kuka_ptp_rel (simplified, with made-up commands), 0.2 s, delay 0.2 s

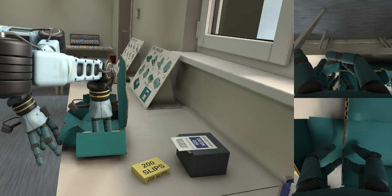R joints 92 29 -101 90 89 -78 -29, 505 -98 42, 4 0 -100, 0 100 0, 34, tips 19 -25 131, 19 25 131, -19 6 125, -19 -8 126. L joints 90 -2 -108 110 58 -85 27, 359 -81 20, 46 -1 -89, 2 100 0, 52, tips 19 -25 104, 19 -93 114, -19 -52 131, -19 3 128. Torso joints 548. Base. Camera 455 -757 397, 27 91 -31, 96 -26 6

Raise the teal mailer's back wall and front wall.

L: PTP_REL {A1 0.37, A2 0.70, A3 0.56, A4 -1.15, A5 0.53, A6 0.57, A7 -1.92}
L: GRIP(52.7)
